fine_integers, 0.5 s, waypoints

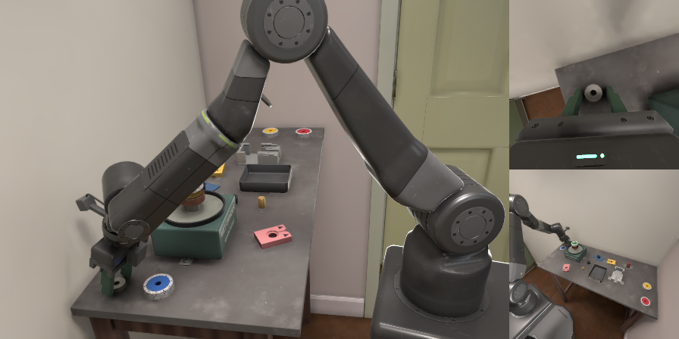R 638 208 917, 34 0 -94, 0 -100 0, 46. Base. Camera 118 685 1447, 36 -82 -44, -93 -37 -7
63821,20761,91696,30922,37,5478,4622,0,0,0

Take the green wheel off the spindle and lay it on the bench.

62729,17992,100417,31001,163,5211,4622,-1,1,0
